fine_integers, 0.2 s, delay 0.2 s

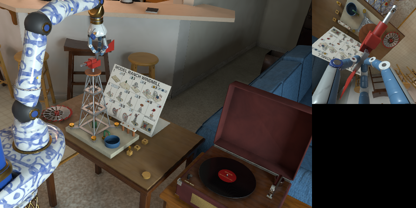R 494 -62 461, 8 1 -100, 18 98 2, 6, tips 0 -18 146, 5 5 146, -6 5 146. Base. Camera -702 -831 1009, 81 30 -51, 39 -92 8
49353,-6242,46075,2707,30467,248,585,0,-1802,14645,516,467,14576,-622,470,14558,0,0,0

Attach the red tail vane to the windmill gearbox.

49092,-6342,45966,2698,30444,248,0,0,-471,13992,-844,-557,13568,719,-468,13584,-20,-20,0
